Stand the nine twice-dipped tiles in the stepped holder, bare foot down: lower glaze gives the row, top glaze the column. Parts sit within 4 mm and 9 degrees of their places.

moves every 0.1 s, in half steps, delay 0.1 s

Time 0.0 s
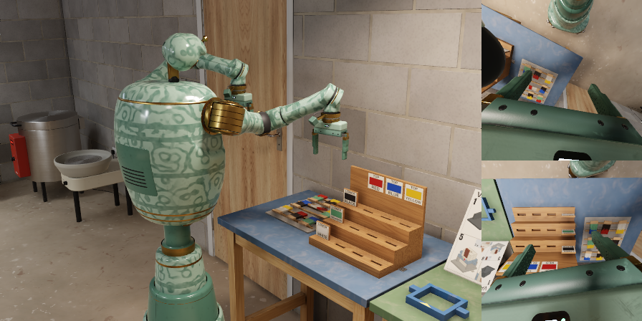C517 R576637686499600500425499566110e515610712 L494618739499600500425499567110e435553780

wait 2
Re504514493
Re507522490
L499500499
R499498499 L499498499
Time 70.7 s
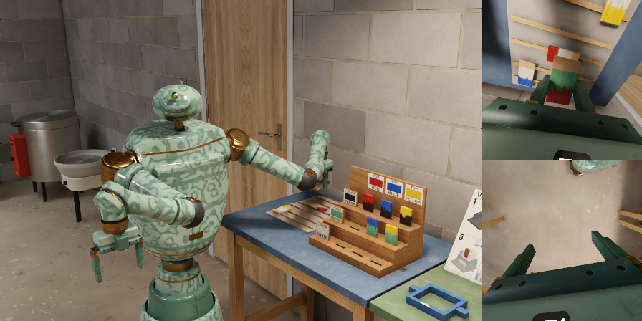C517 R412678555500600501580499560110e456653603 L585700782505600504440500580044e558668713

L501456400513500482500
L500458398513500482500e456516401
L501460397513500482500
L504464397515500481500
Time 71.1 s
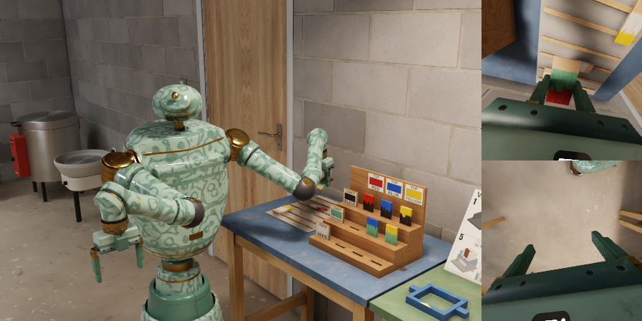C517 R412678555500600501580499560110e456653603 L585689758520597515439500579044e552670691

L506466395515500481500
L507468394516500479500
L510470394516500479500
L511474396518500478500e411542458
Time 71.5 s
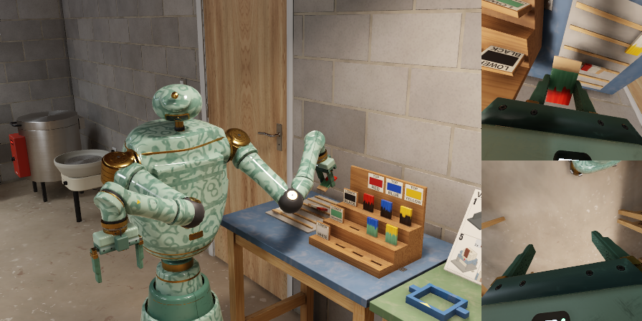C517 R412678555500600501580499560110e456653603 L586681736533591526439500579044e537675674

L513478394518500478500e412544474
L517486393519502476500
L521492392519502474500
L527500397521502472500
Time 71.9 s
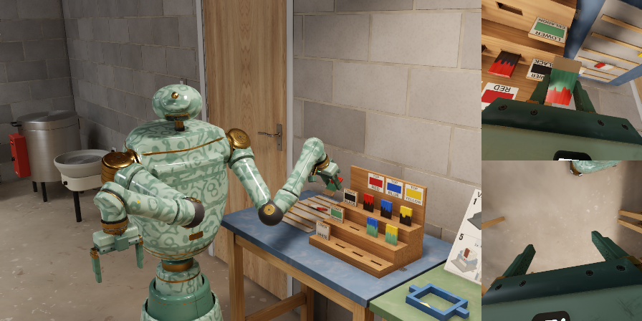C517 R412678555500600501580499560110e456653603 L588677714547580537439499579044e519683667

L532512406522502471500
L538526418523504469500e458552548
L538538436522504468500
L538546456521504472500
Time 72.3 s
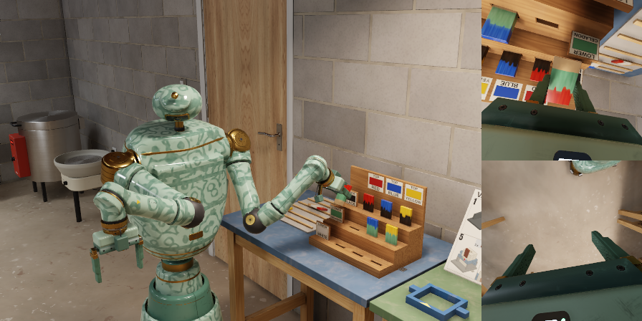C517 R412678555500600501580499560110e456653603 L594679694562562548439500580044e506693672

L533550471516504476500
L526546487512504483500
L517538495509504489500
L511526500504502493500
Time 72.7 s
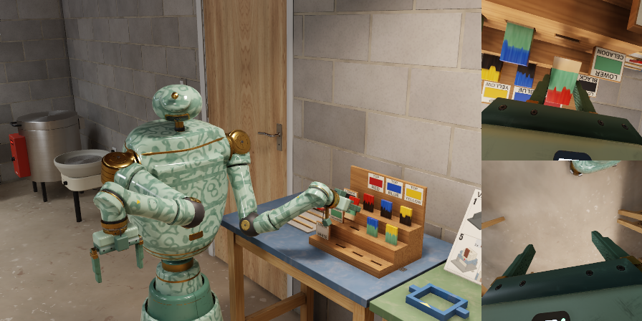C517 R412678555500600501580499560110e456653603 L601688686573544553441500581044e504700682

L506518503
L503510503501500499500
hold
hold
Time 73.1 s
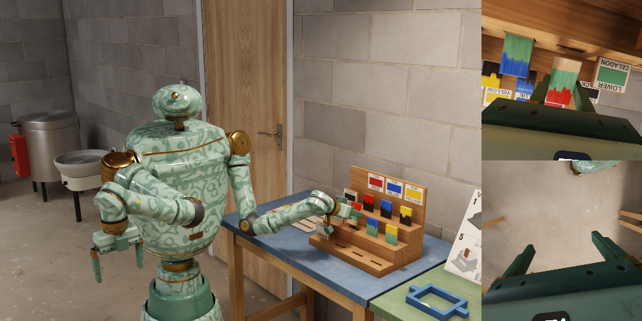C517 R412678555500600501580499560110e456653603 L603693686574541553442500581044e503701686

L499500501
hold
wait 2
L501498501504500493500
L504498504510500485500
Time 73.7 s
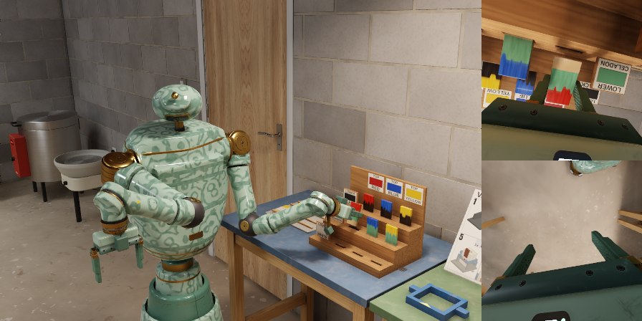C517 R412678555500600501580499560110e456653603 L603693686575540553442500581044e503701686

L506502506515502478500
L506508506518502475500
L504518504513502479500
L501524501506502489500
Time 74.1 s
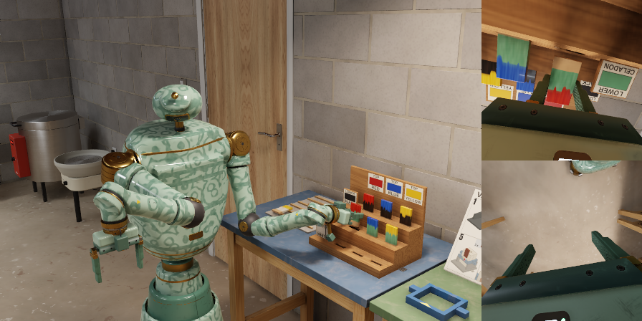C517 R412678555500600501580499560110e456653603 L604695687580522556442500582044e502704693

L499526501
L499524501e500502511
L499518501
L499512501
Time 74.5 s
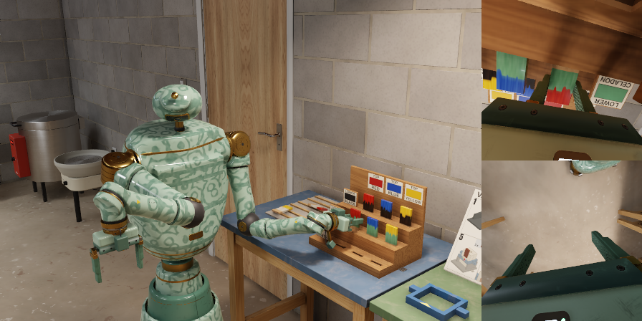C517 R412678555500600501580499560110e456653603 L604700687581519556443501582044e501705696

hold
hold
hold
L500500500500500500516
hold
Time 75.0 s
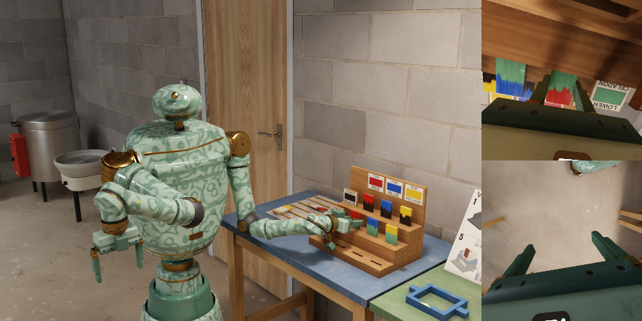C517 R412678555500600501580499560110e456653603 L604701687581519556443501582044e501705697

hold
hold
L490494496500500500503
L475484485500500503500
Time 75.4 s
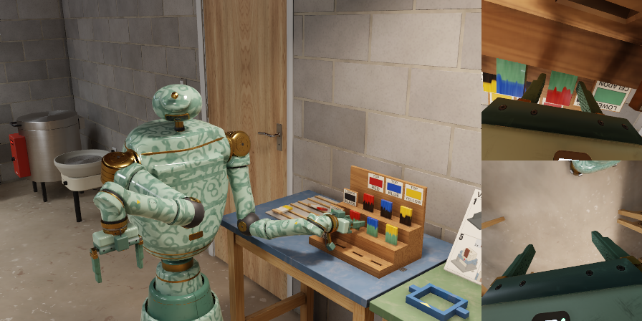C517 R412678555500600501580499560110e456653603 L604701687581519556443501582060e501705697

L464470479496500510500
L457452480488500519500
L462446495481500526500
L476450515478500529500
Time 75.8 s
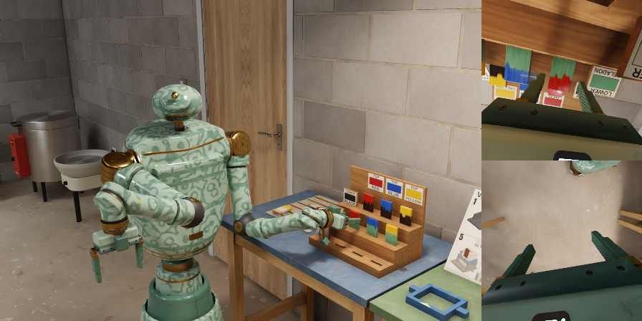C517 R412678555500600501580499560110e456653603 L597695684579527555443500582063e497704691

L486458532478500532500e517476448
L492466544478498532500e531474451
L492474552478496532500e542474463
L486478560478496532500e546468464
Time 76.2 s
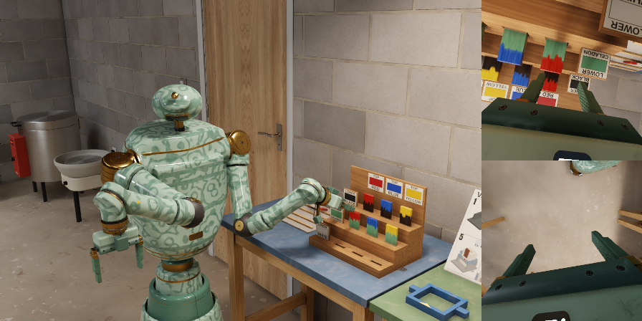C517 R412678555500600501580499560110e456653603 L593686689570552548443500582063e499700680

L481486567478496532500e546464459
L478494573475496532500e549458456
L473500576477494531500e556454463
L467504581477494531500e563452471
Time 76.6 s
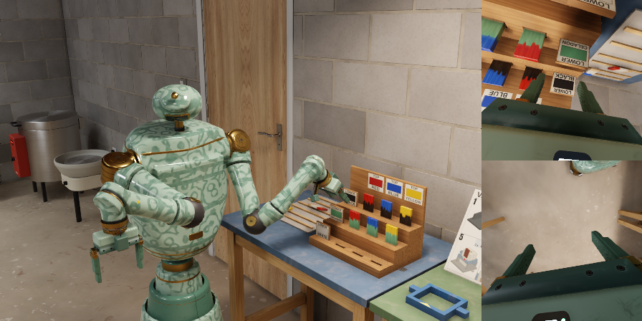C517 R412678555500600501580499560110e456653603 L590684703555574539442500581063e509692672

L464510587477494531500e571444474
L460516588475496532500e580440485
L454520588477496533500e583444504
L448524588478496532500e584452522
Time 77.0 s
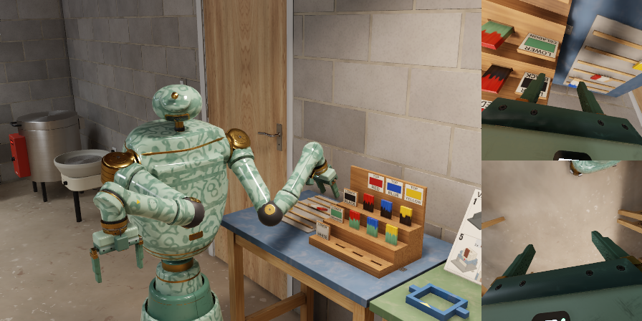C517 R412678555500600501580499560110e456653603 L583686720535590526439501579063e523681667

L443528588477496531500e587452533
L440530588477496531500e589446545
L438532586477496531500e588446557
L434536585477496531500e579454571
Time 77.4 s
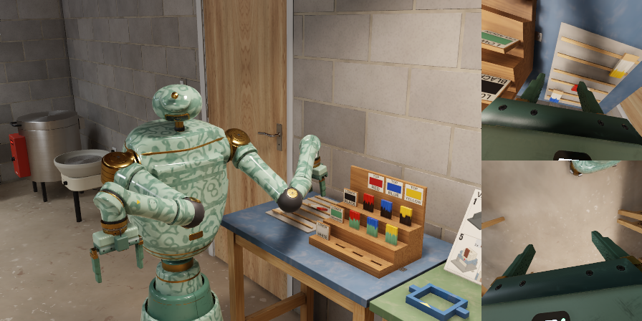C517 R412678555500600501580499560110e456653603 L573691736517598512438501578063e541671673

L433538583477498531500e567468585
L430536583478500532500e557480598
L431538582478500532500e541496604
L430542580479500531500
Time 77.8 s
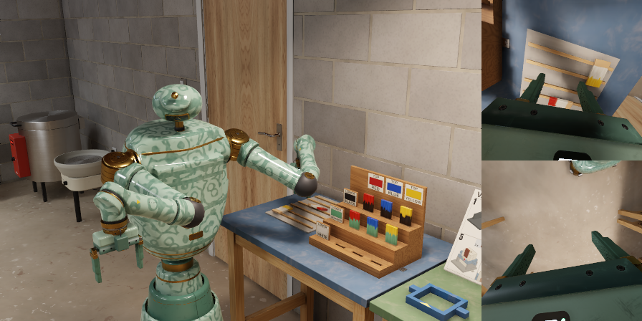C517 R412678555500600501580499560110e456653603 L558700755493599492437501578063e556663690

L434544576481500526500
L444546569484500524500
L462542556488500519500
L479532536495500513500
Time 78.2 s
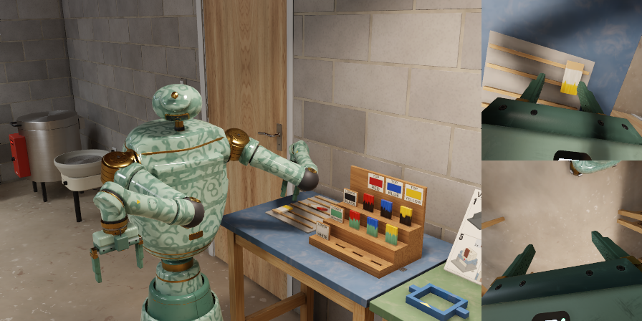C517 R412678555500600501580499560110e456653603 L545710770474594477437502578063e559666711

L492520518
L498508510
L500502506501500501500
hold
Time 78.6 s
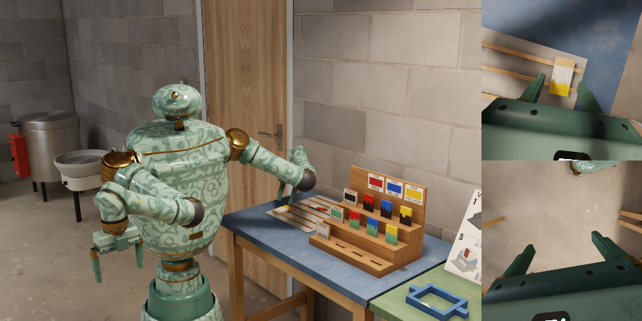C517 R412678555500600501580499560110e456653603 L543715775469591474437501578063e558669717

hold
hold
L494516497
L490532493
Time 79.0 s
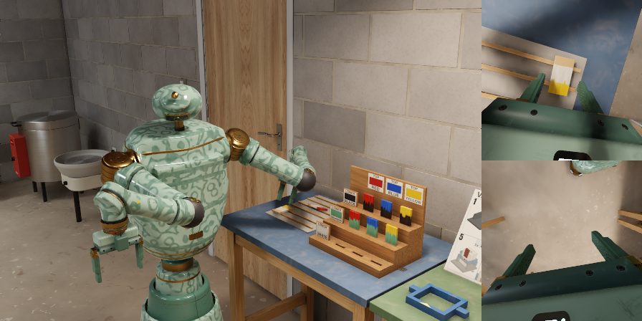C517 R412678555500600501580499560110e456653603 L543715775468591474437500578063e558669718

L490540493
L493536496
L494526497
L496516498
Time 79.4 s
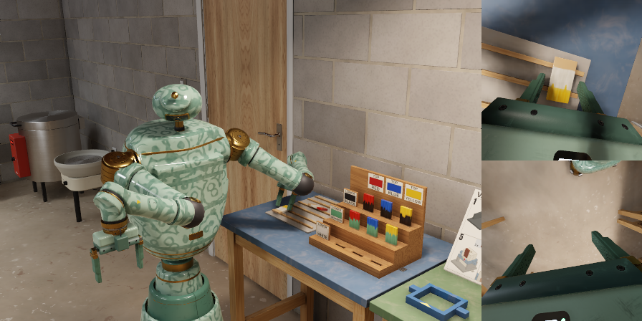C517 R412678555500600501580499560110e456653603 L541722774468591474437500578063e555673716

L499508499
hold
hold
L500498500500500500472
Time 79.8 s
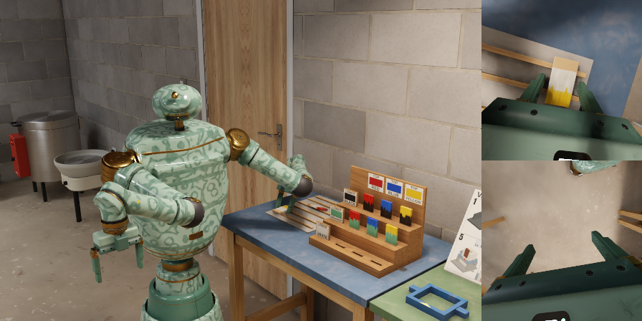C517 R412678555500600501580499560110e456653603 L541724773468591474437500578063e554675716

hold
hold
L499500501
L500488500
L502468496501502499500
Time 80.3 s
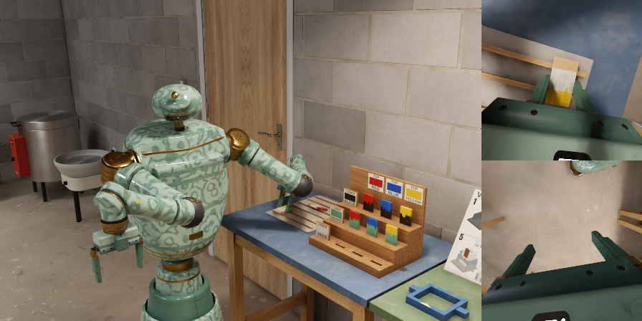C517 R412678555500600501580499560110e456653603 L541724773468591474437500578044e554674716

L512442486503502497500
L525420468504502496500
L538414453506500492500
L548420440507502490500
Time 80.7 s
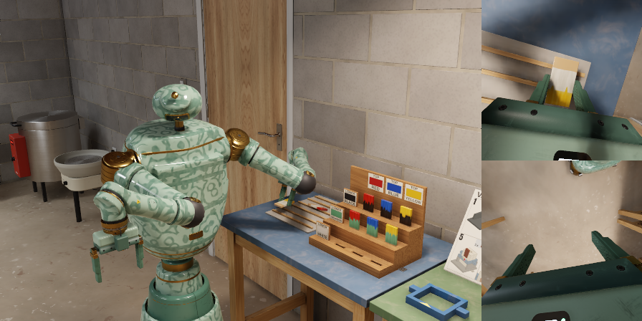C517 R412678555500600501580499560110e456653603 L543713770470593477438499578044e558669711

L554428432507502487500
L558436428507502487500
L560442424509500486500
L563446421512500486500
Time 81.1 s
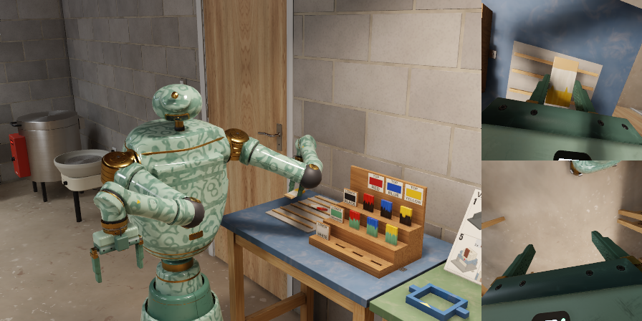C517 R412678555500600501580499560110e456653603 L554698757478596483439500579044e560657695

L564450420512502483500
L564454417512502483500
L564458417512500483500
L563462415513500482500e451480425
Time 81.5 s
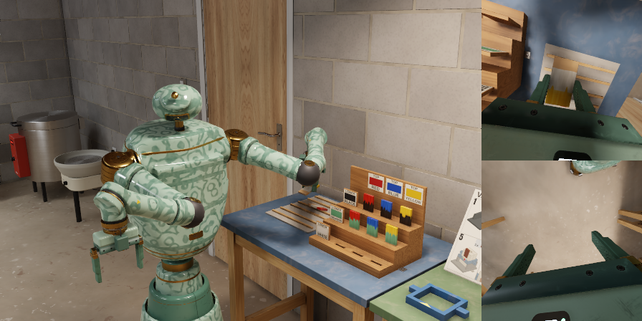C517 R412678555500600501580499560110e456653603 L568688740489599492440500580044e554648676

L564466414513500482500e447490432
L565470411515500481500e442498436
L562474408513498479500e441504443
L560482407515498478500e439512450
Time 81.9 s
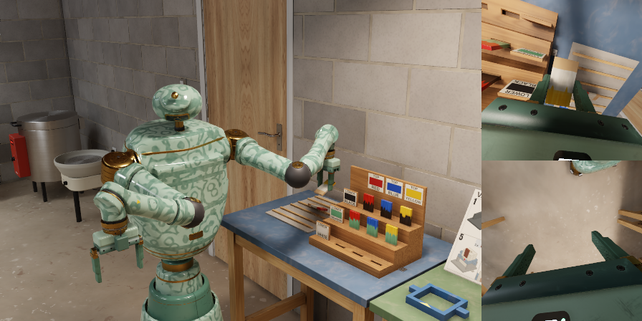C517 R412678555500600501580499560110e456653603 L581680721502600503439499579044e543645662

L560488407516500476500e439526462
L559492405519500476500e441536470
L555500404519500476500e444540476
L552508401518502475500e447542482
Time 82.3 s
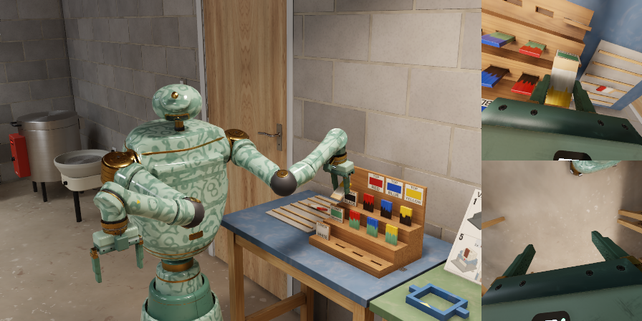C517 R412678555500600501580499560110e456653603 L594677701518597515438499579044e530650653

L549514401519502474500e449546490
L545520402522502471500
L538526403522502471500
L532534403523502469500e467566518
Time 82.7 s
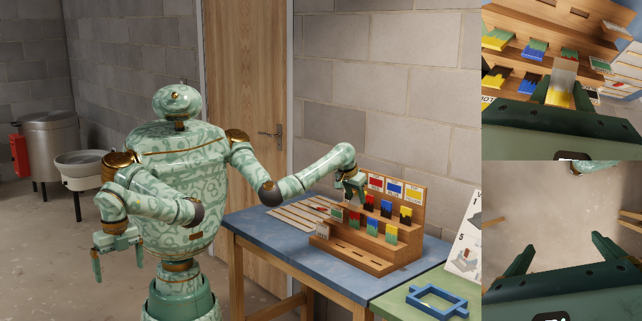C517 R412678555500600501580499560110e456653603 L604679680535589528439499579044e520659651

L528540405523502467500e479580536
L521550409523504467500e488572539
L515554414523504469500e491550531
L509556420523504469500
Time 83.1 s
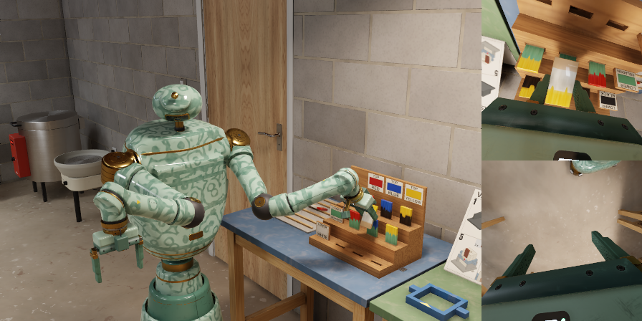C517 R412678555500600501580499560110e456653603 L610687659554573541439500579044e515672656

L506556431521504472500
L504552446516504476500
L502544462513502482500
L503536477510502488500
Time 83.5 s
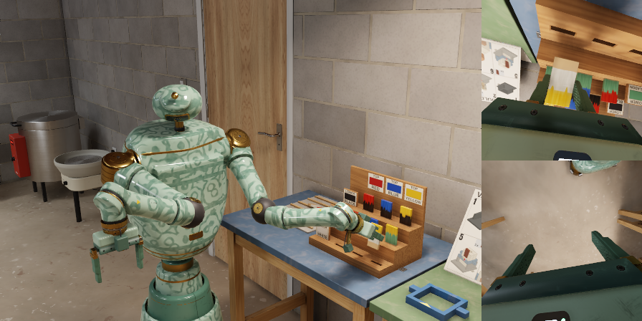C517 R412678555500600501580499560110e456653603 L611699644568554549441500581044e515677659

L503526489506502492500
L502518496
L501510501501500499500
hold
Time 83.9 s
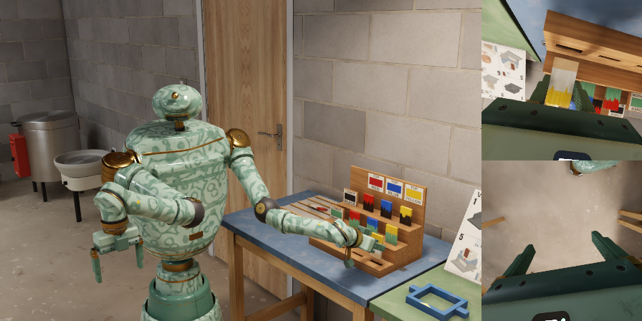C517 R412678555500600501580499560110e456653603 L611705640572547551442501581044e518677660

L501500501
L499500501
hold
hold
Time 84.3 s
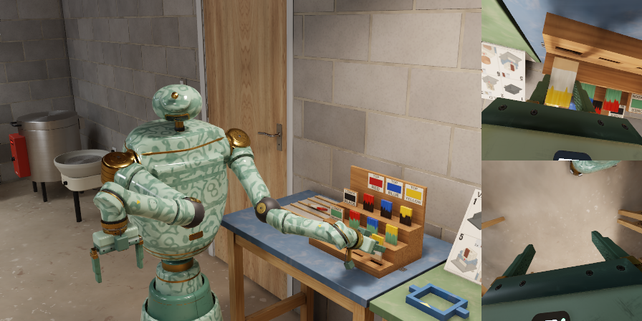C517 R412678555500600501580499560110e456653603 L611706640572547551442500581044e518676660

hold
L500506503503500494500
L501514504506502489500
L503522506507502490500
L503524503
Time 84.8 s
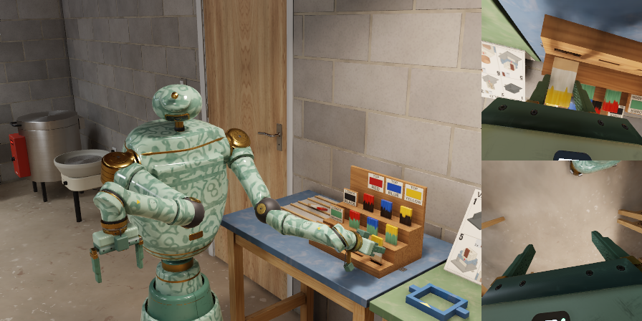C517 R412678555500600501580499560110e456653603 L611707640574543552442501582044e518678661

L501524501
L499522501
L499518501
L499512499
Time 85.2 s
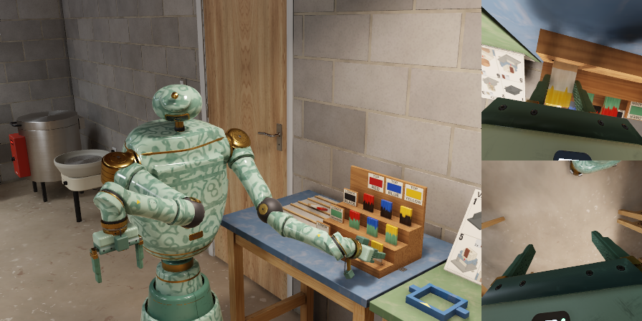C517 R412678555500600501580499560110e456653603 L612712641575541553442500582044e520678662

hold
hold
hold
L499500501499500499516
